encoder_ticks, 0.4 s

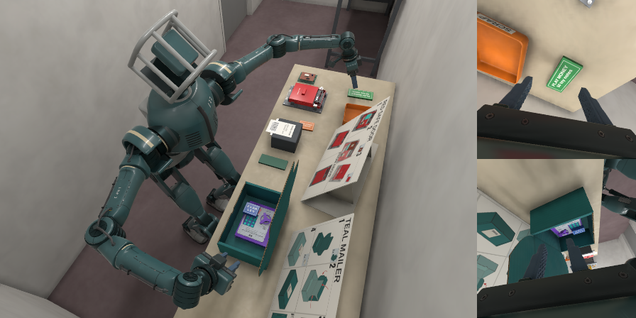R joints 102 64 -93 73 134 -91 -78, 497 -336 975, 0 66 -75, -100 0 0, 35. L joints 106 80 -101 55 92 -74 5, 456 699 905, 35 11 -93, -49 87 -8, 82. Torso joints 278. Base. Camera 716 -503 1833, -39 45 -80, 81 58 -6
3209,2776,988,2874,3570,1014,1161,35,3256,2956,897,2673,3097,1202,2105,82,278,0,0,2048

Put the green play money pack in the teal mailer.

3209,2776,988,2873,3570,1014,1161,35,3231,2925,910,2565,3131,1218,1891,82,277,0,0,2048
